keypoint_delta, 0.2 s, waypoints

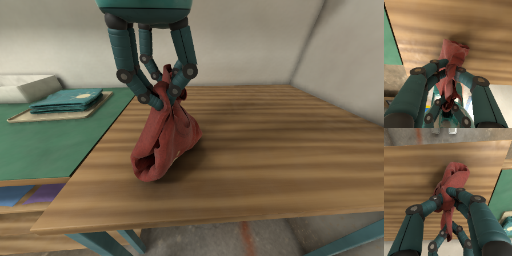R -46 74 185, -1 99 11, -100 0 -7, 0, tips 0 -10 145, 12 4 146, -12 6 148. L -55 73 292, 0 100 -6, 100 1 7, 0, tips 0 10 146, 12 -6 147, -12 -5 147. Base. Head 0 36. Camera 254, 0 58 81, 100 0 0

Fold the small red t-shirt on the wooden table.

R531507502501499500501500500t500526485i500481490m500477487 L531505502500501501500501501t500471483i500524487m500521489 B500500500 E500500
